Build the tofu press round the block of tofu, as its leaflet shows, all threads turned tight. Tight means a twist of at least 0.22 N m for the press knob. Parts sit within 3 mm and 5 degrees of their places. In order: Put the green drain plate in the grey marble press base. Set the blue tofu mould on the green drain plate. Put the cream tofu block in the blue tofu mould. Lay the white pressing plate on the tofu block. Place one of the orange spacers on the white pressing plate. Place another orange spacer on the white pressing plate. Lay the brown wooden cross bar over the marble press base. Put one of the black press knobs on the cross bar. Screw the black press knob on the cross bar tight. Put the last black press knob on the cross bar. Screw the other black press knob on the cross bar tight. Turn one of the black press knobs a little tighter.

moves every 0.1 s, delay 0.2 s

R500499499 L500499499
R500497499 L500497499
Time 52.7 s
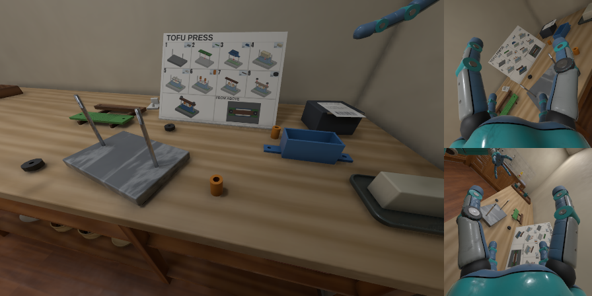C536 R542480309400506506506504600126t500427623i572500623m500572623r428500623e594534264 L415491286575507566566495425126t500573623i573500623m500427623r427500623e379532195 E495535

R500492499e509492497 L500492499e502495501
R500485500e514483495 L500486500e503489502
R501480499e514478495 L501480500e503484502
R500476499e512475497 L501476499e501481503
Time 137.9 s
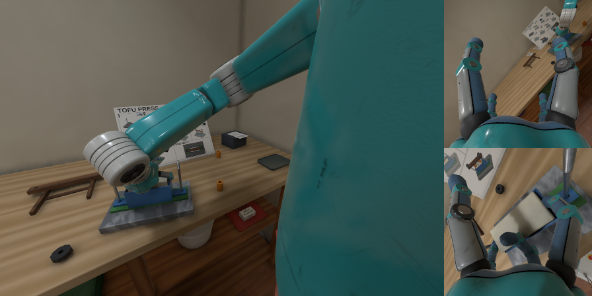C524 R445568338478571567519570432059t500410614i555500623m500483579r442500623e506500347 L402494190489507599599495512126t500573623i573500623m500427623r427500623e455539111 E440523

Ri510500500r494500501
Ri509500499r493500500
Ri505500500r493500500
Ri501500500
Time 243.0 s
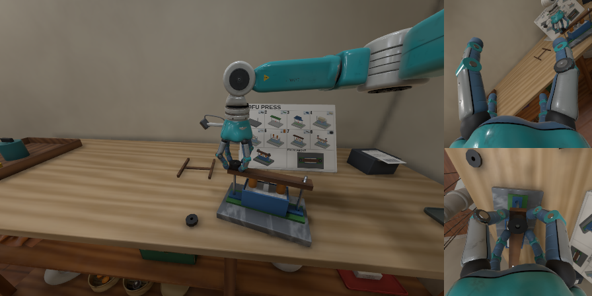C525 R507554339500600500574500567042t500472623i527500623m500528623r472500623e579493329 L397494241538507592593495463126t500573623i573500623m500427623r427500623e406538146 E469524

R500499499500442499500
R500498499500442499500
R501499500499442500500
R501499500499443500500
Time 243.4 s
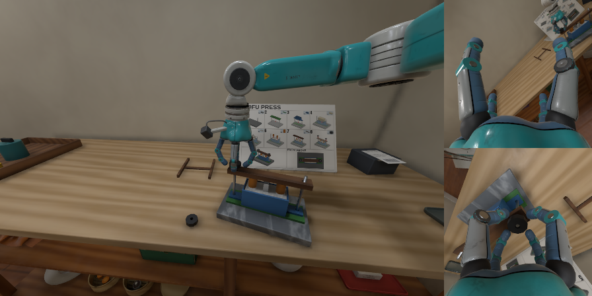C525 R507554339500600500495500600042t500472623i527500623m500528623r472500623e578490330 L397494241538507592593495463126t500573623i573500623m500427623r427500623e406538146 E469524

R500498500500443499500
R500498499500446499500
R500499499500466500500
hold
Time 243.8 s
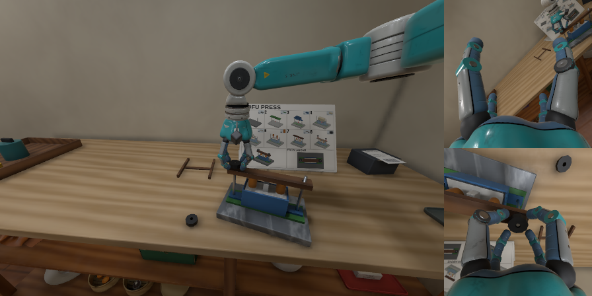C525 R507554339500600500422500563042t500472623i527500623m500528623r472500623e578488331 L397494241538507592593495463126t500573623i573500623m500427623r427500623e406538146 E469524

hold
hold
R500499499500501500500t500504500i497500501m500495500r505500500
R501499499500502500500t500505500i496500501
R501498499500505500500t500505500i495500500m500494500r505500500
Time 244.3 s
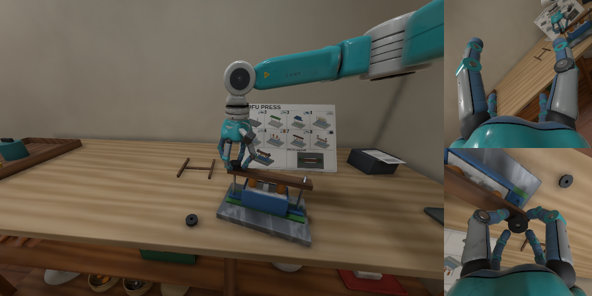C525 R507554339500600500416500554042t500472623i527500623m500528623r472500623e578488331 L397494241538507592593495463126t500573623i573500623m500427623r427500623e406538146 E469524

R500498500500511500500t500505500i494500500m500494500r506500500
R500499500500529500500t500505500i494500500m500494500r505500500
R501499500500548500500t500503500i499500500m500499500r501500500
R501499499500556501500t500505497i492500496m500492496r508500496
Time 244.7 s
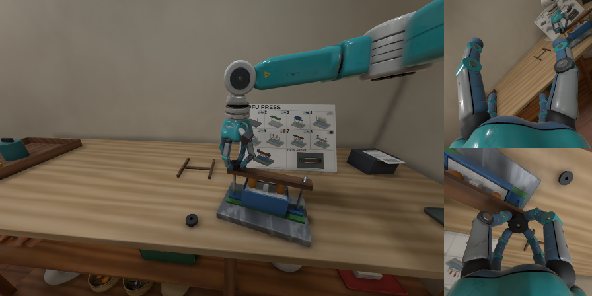C525 R507554339500600500425500566030t500478623i523500624m500522624r478500624e578488331 L397494241538507592593495463126t500573623i573500623m500427623r427500623e406538146 E469524

R501500499501557501500t500510495i484500492m500484492r515500493
R500499500501557500500t500514493i479500489m500479489r520500490
R500499500500557500500
R501499500500557501500
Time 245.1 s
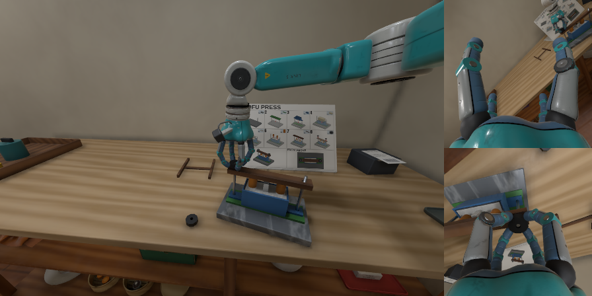C525 R507554339500600500498500600027t500479623i521500623m500520623r479500623e579491330 L397494241538507592593495463126t500573623i573500623m500427623r427500623e406538146 E469524

R501498500500557501500i481500491
R500498500500557500500e500510498
R500499500501557500500
R501498500501557500500
